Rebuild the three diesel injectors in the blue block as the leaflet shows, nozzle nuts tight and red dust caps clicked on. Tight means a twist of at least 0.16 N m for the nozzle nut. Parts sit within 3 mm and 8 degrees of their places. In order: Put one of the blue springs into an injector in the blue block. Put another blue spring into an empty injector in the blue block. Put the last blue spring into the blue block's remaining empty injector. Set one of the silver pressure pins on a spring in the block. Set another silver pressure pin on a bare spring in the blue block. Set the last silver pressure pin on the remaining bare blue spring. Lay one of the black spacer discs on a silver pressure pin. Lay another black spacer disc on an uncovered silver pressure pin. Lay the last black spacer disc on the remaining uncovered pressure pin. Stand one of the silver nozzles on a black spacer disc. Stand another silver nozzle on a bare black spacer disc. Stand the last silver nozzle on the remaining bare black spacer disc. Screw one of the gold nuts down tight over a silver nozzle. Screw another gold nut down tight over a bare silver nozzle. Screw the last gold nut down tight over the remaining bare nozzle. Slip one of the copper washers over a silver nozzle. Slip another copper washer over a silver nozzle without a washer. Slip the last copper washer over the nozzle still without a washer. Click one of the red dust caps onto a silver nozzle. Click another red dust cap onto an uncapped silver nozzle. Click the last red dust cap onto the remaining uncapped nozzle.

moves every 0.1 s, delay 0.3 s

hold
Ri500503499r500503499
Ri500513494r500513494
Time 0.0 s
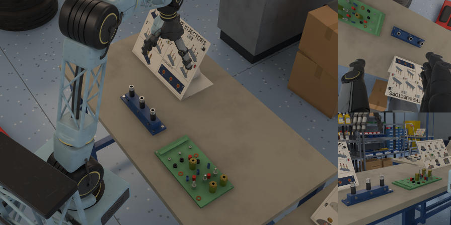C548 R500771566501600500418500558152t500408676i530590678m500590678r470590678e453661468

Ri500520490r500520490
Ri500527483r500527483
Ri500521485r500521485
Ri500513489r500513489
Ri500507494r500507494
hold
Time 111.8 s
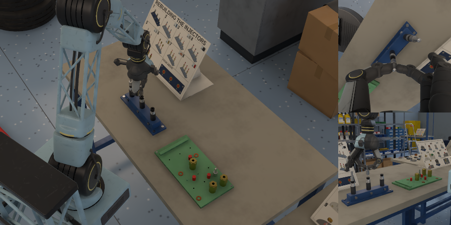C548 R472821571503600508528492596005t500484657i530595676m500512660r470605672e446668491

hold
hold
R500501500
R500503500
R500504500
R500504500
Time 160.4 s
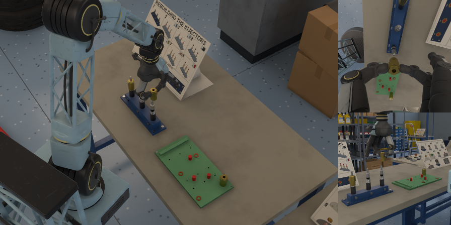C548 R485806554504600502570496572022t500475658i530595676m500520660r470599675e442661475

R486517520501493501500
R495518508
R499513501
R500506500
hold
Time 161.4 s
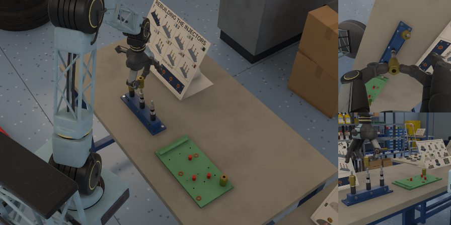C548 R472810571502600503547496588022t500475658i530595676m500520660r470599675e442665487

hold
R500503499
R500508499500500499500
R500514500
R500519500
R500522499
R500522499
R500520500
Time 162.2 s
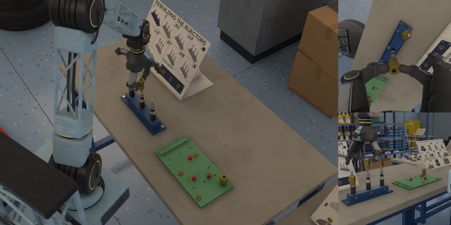C548 R472813571503600503547496588022t500475658i530595676m500520660r470599675e443666489

R500517500
R500511500
R500506499
R500503500
hold
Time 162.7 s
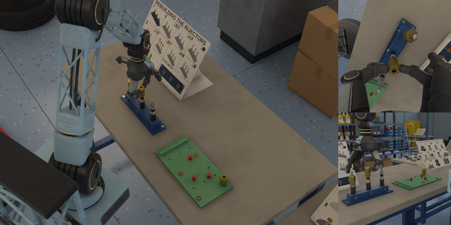C548 R472824572503600503547496588022t500475658i530595676m500520660r470599675e445670496

hold
hold
hold
R500502500
R500504499
R501506499
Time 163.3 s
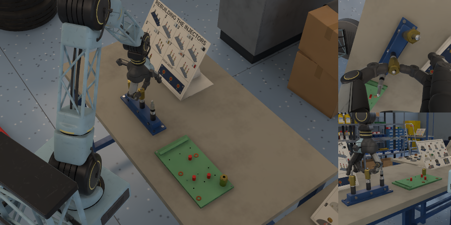C548 R472826571503600503547496588022t500475658i530595676m500520660r470599675e445671497

R501506499
R500505500
R500503500
R500499500
R500499500
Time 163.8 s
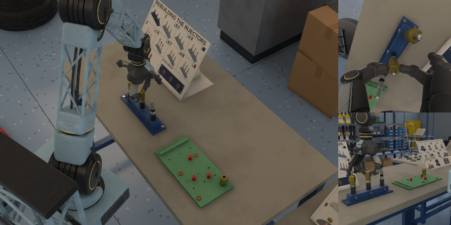C548 R472829571503600503547496588022t500474658i530595676m500520660r470599675e446671499

hold
hold
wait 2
R501500500500511500500
R501500500500524500500
R500500500500534500500
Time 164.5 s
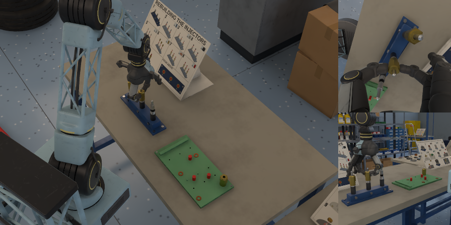C548 R472829571503600503547496588022t500475658i530595676m500520660r470599675e446671499

R501500500500538500500
R501500500500535500500
R500499500500527500500
R500498500500514499500
R500497500
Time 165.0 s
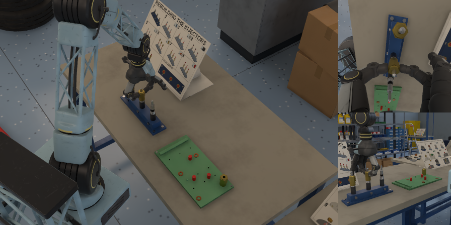C548 R473829571503600502580496559022t500474658i530595676m500520660r470599675e441672501

R500497500500500500500
hold
hold
R500500500t500505498m500493497r500499500
R500502500t500502499m500497499
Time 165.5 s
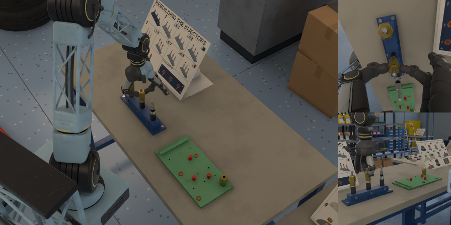C548 R473829571504600501593496538022t500474658i530595676m500520660r470599675e438672502

R496503498t500499500m500501500r500501500
R491503495r500501500
R492502490t500498500
R495501486500500501500t500498500m500498499
R498502482t500496500m500496498
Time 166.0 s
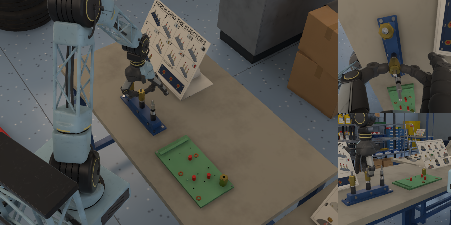C548 R472829571504600501593496538025t500474658i530595676m500523661r470599675e438672502

R501501483t500494500i500510495m500499497r500508495
R516500494t500497500i500517491m500499497r500514491
R530498507i500519489m500500497r500520487
R520499514i500515490m500501500r500516489
R498500516i500510492r500511491
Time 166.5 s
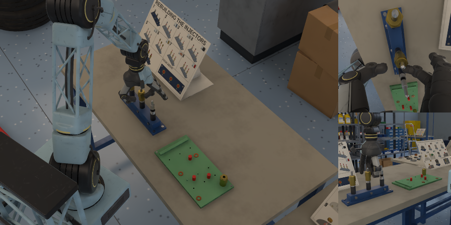C548 R471829564503600502593497538034t500470658i530600674m500527660r470603673e438670498

R487500518t500501500i500507494
R490500524i500506494r500504496
R496501525t500504499i500505496r500503497
R496500522t500507498
R484501507t500507498
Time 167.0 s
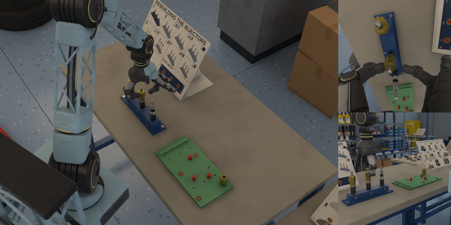C548 R475829571503600501592497538039t500466659i530621660m500528660r470620661e440673502

R471502490t500506498r500503497
R480501482t500501500
R500500482t500499500r500506494
R511500483t500498501
R509501478
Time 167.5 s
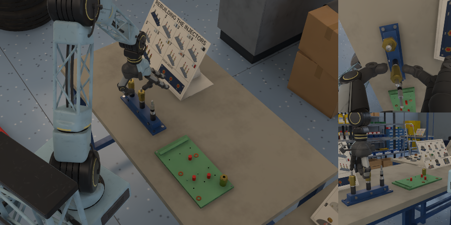C548 R467829575503600501593497538033t500472657i530624658m500528660r470618663e437674505

R504500477t500499500m500496499
R505500480m500494499
R518499492m500493498
R530498507
R520499515m500499500
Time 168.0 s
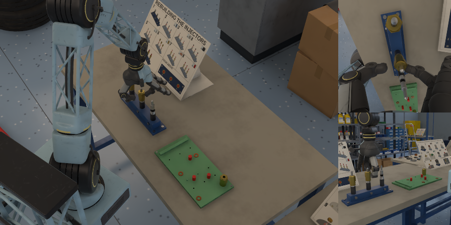C548 R470829566503600502593497538038t500470658i530624658m500532661r470619662e438671499

R499500517m500501500
R487500519
R489500526
R496501526t500504499m500501501
R497500522t500506498
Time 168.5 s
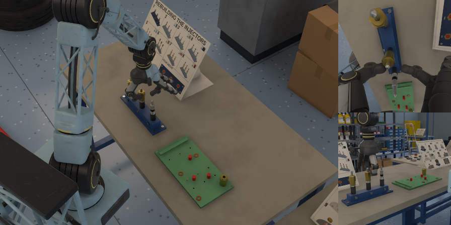C548 R478829568502600501592497538035t500468658i530624658m500526660r470619662e441672501

R484501506t500506498m500501500
R471502490t500505499
R480500482t500501500
R500499483t500499500
R511501483
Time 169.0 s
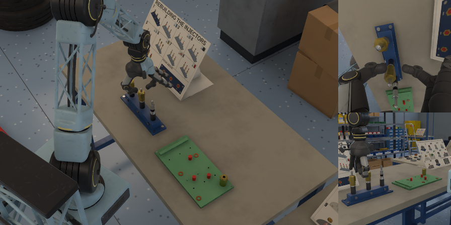C548 R470830577503600501593497538034t500470657i530624658m500528660r470619662e438675506

R509501479t500499500
R504500477m500496500
R505500480m500494499
R518499492m500493498
R530498507
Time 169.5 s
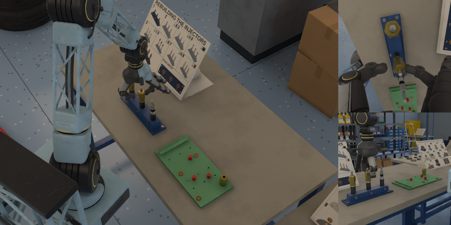C548 R470829568503600502593497538039t500470657i530624658m500533661r470619662e438671500

R520499515m500499500
R499500517m500502500
R487499519
R489499526t500502500
R496501526m500501501
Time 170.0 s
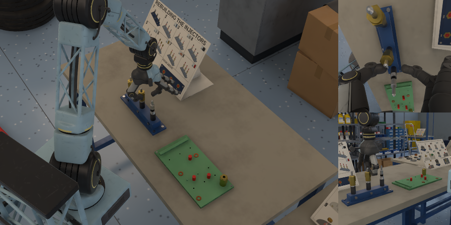C548 R478829567502600501593497538034t500469658i530624658m500526660r470619662e442672500

R497500522t500506498
R484501506t500507498
R471502490
R480501482t500501500r500503497
R500499483t500499500
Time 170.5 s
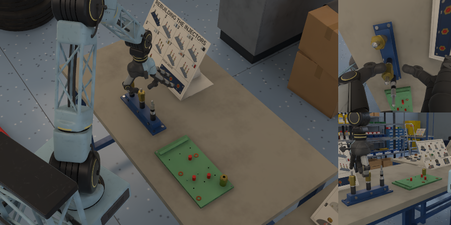C548 R474829578503600501593497538036t500469658i530624658m500529660r470619662e439675506

R511500483r500506495
R509501479m500497499
R504500477t500499500r500508493
R505500480m500494498r500503497
R518499492m500493497
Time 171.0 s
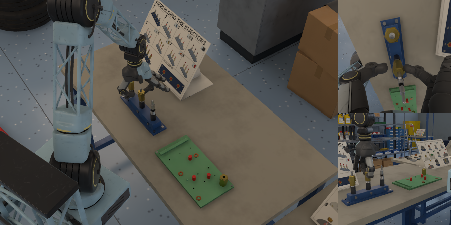C548 R470829570503600502592496538038t500471658i530624658m500532661r470620661e437672501

R530498507m500495498
R520499515m500499500
R499500517m500502501
R487500519m500502501
R489500526
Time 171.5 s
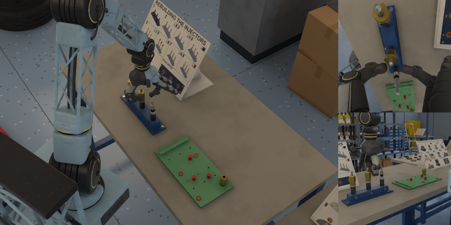C548 R477829566503600502593497538033t500470658i530624658m500526659r470624657e441671499

R496501526t500504499
R497500521t500506498
R484500506t500506498
R471501491t500505499
R480501482t500501500
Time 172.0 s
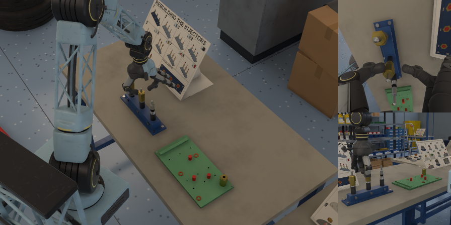C548 R474829577503600501592497538038t500466659i530624658m500528660r470624657e440674504

R500500482t500499500
R511501483
R509501479t500499500
R504500477m500496499
R502500479
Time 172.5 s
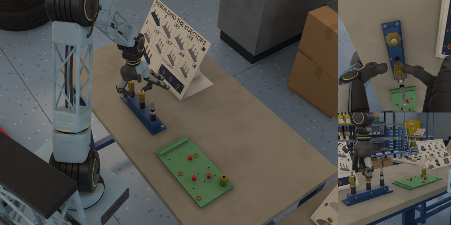C548 R468829572503600502592496538037t500471657i530624658m500531660r470625657e436672502

R500500486m500493498
Rm500494499
Rm500499500
Rm500501500
R503500501
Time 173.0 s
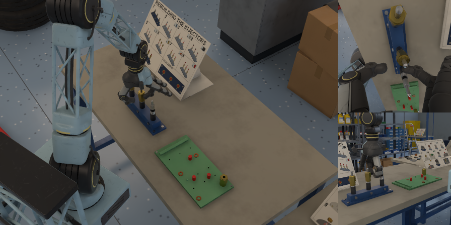C548 R470829563503600502593497538035t500470657i530624658m500528660r470625657e438670497

R518499506m500502500
R531499512
R520500515
R498500516
R487499519
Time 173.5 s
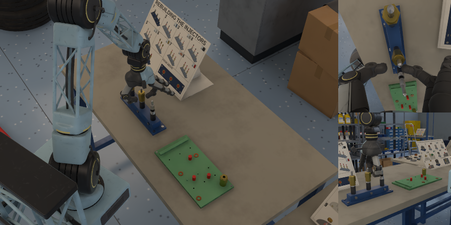C548 R475829565503600501593497538034t500470658i530624658m500528660r470625657e439670498

R489500525
R496501526t500504499
R497500522
R484500507t500506498e488501503
R471501490
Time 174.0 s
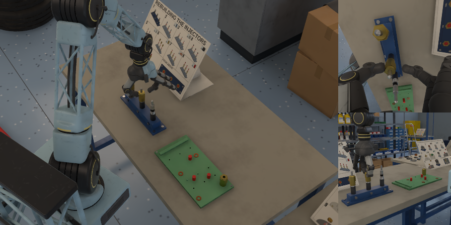C548 R474829574503600501592497538039t500466659i530624658m500528660r470625657e440673503

R480501482t500501500
R501500482
R512501483t500499500
R509500479t500499500m500498500
R504500477m500497500
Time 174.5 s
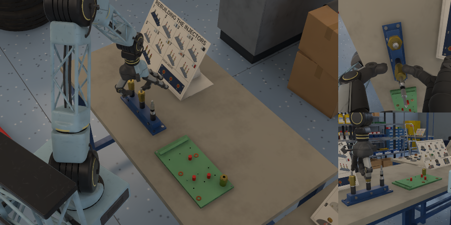C548 R467829574503600502592496538035t500471657i530624658m500529660r470625657e435673504

R504500480m500494499
R510499492m500493498
R516498507
R511499519m500499500
R502500526m500501500
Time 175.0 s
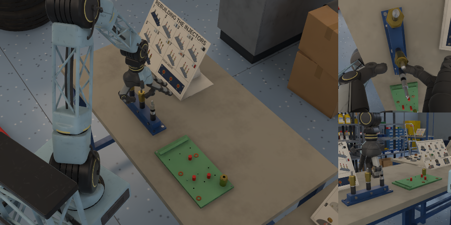C548 R471830564503600502593497538035t500470657i530624658m500529660r470625657e438670498

R497500528
R498500527
R491501512
R482501494t500503499
R487500480
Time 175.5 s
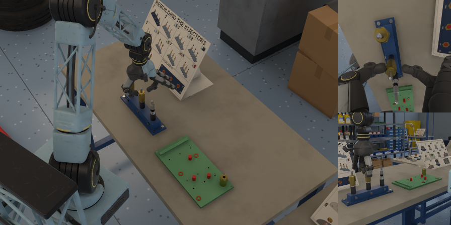C548 R474829574503600501593497538036t500468658i530624658m500527660r470625657e439674504

R500500475t500501500
R506501474
R504500475m500498500
R509498487
R516498502m500496499
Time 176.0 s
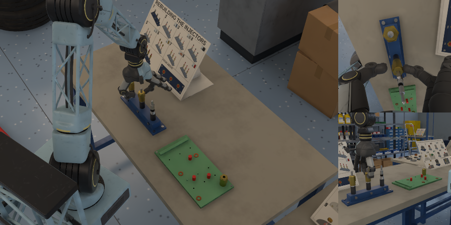C548 R470830570503600502593496538037t500470658i530624658m500530660r470625657e437672502

R512499517m500499500
R501500525
R496500528
R498500527t500501500
R492501513
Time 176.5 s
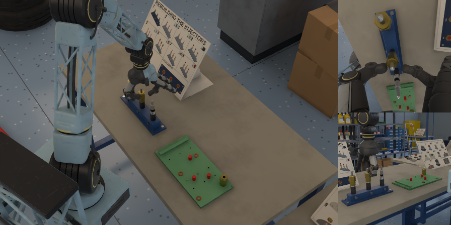C548 R475829568503600502593497538034t500470658i530624658m500528660r470625657e439672500

R483502495t500503499
R487501481t500501499
R499500475
R505500474
R503500475
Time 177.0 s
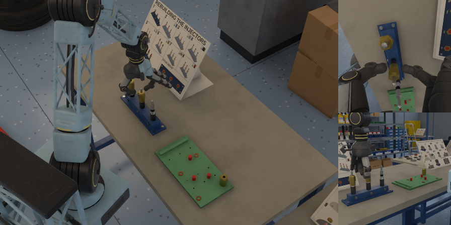C548 R469830575503600501593497538035t500470658i530624658m500528660r470625657e437674505

R509499486500498500500m500496498
R515499500500496500500m500496498
R509499514499496500500m500499499
R497500521
R493500515m500500501
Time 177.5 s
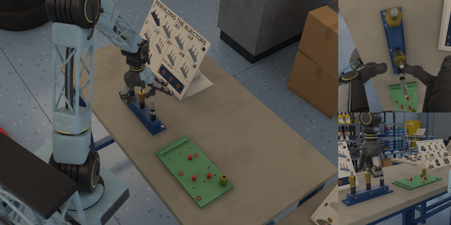C548 R473829565503600502592496540035t500470657i530624658m500528660r470625657e438670498

R497500506
hold
hold
hold
hold
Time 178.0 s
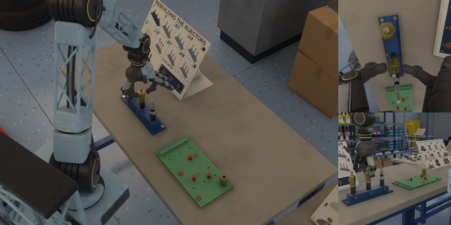C548 R473829571503600501591497542034t500470658i530624658m500528660r470625657e439673502

hold
Rt500503501m500496500
Rt500505501m500495500
R500500500t500505500m500495499
R500500500500501500500t500504500m500495500
Rt500498500m500495500
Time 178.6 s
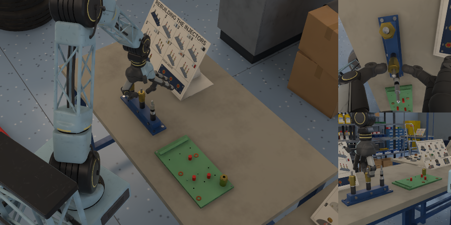C548 R473829571503600501591497542033t500470658i530624658m500527660r470625657e439673502

Rm500495500
Rt500501499m500498499
R500501500500502500500t500506497i500498502m500494496r500495505
R500500500500511500500t500509496i500494505m500490494r500493506
R500500499500522500500t500509496i500490508m500488494r500493506
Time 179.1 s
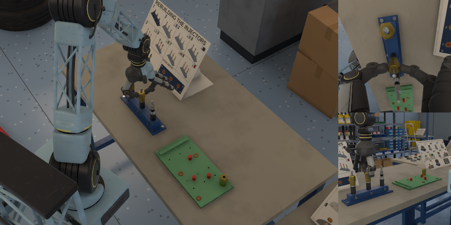C548 R473829571503600501591497541025t500473659i530624658m500521661r470625657e439673502

R500499499500528500500t500509496m500488494r500492506
R500499500500528499500i500492506r500492506
R500499500500525499500i500492505m500487494r500492506
R500499500500521500500i500492505r500492505
R500500500500515500500i500492505r500492505
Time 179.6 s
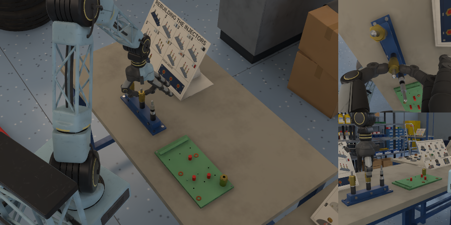C548 R473830571503600500599497516022t500474658i530615665m500519659r470617664e436673503

R500500500500508500500i500492505r500494504
Ri500493504r500494503
hold
R500499500500501500500
Ri500498501r500496502
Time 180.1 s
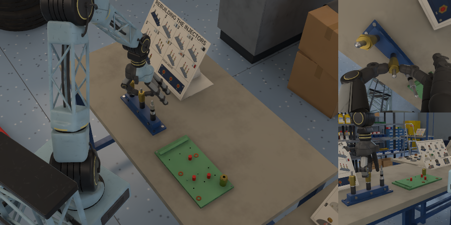C548 R473830571504600499599496484022t500474658i530603673m500520660r470605672e432674505

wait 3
Rt500504498m500493497
R500500500500500500500t500499500m500499500r500501500
R500500500500499500500m500501500
R500500499500499500500
R500500499500499500500t500499500m500501500
R500497500500499500500
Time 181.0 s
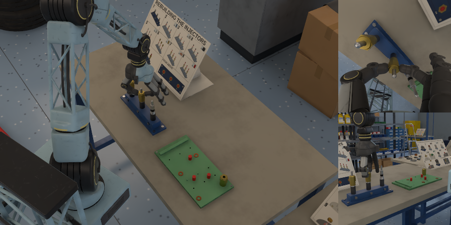C548 R473830571504600499599496484023t500474658i530598675m500520660r470597676e432674505

R501486499500499500500t500495500i500502499m500505499r500501499
R502473497t500492501i500514492m500509499r500512493
R510462488500499500500t500495500i500520487m500507500r500515491
R520459478t500499500i500518487r500515490
R530471466500498501500r500512491
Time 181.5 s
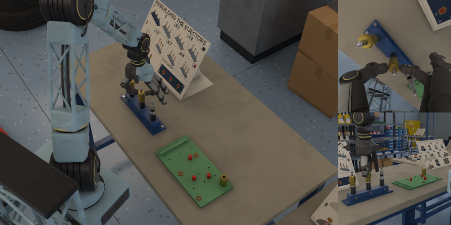C548 R473827571504600499599496486028t500471658i530598675m500523660r470598676e432673503

R536488458500497500500i500508493r500512491
R540503455499497500500r500509493
R540510455499497500500i500504497
R539514456499497500500r500502498
R538516456499497500500
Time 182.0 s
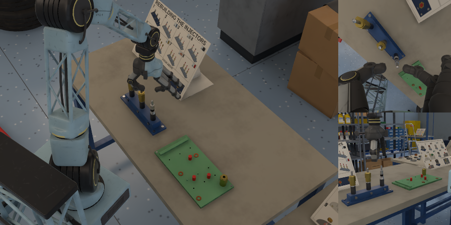C548 R484812557504600501599496489039t500468658i530621660m500530660r470619662e436665486

R538516456500497499500r500501499
R539517456500497499500r500503497
R539516455500497499500
R539517456499497499500
R538516456499497499500
